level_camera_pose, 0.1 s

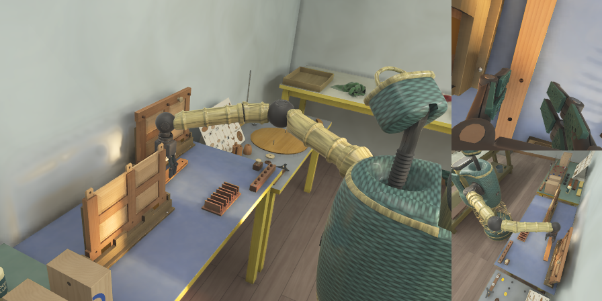R -192 926 1544, 1 100 -1, 92 -1 -38, 60. Base. Camera 995, 4 46 89, 100 -8 0
R452732636501600499592499462060 B500500500

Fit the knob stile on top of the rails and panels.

R449733638500600500592500462060
